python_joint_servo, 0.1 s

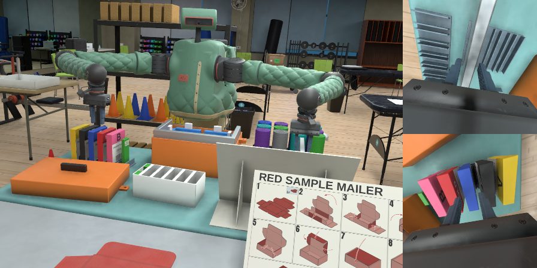R joints 93 43 -93 101 92 -88 57, 795 -178 193, 0 0 -100, 2 -100 0, 36. L joints 80 83 -81 96 88 -89 19, 679 698 156, 0 1 -100, 9 -100 -1, 36. Torso joints 580. Camera 2077 763 586, -91 -32 -27, -34 94 5
right.servo_j([1.623, 0.753, -1.616, 1.769, 1.600, -1.544, 0.991])
right.gripper.move(0.036)
left.servo_j([1.391, 1.441, -1.412, 1.679, 1.534, -1.548, 0.326])
left.gripper.move(0.036)
torso.move(0.580)

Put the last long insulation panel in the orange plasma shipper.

left.servo_j([1.386, 1.443, -1.413, 1.680, 1.533, -1.541, 0.325])
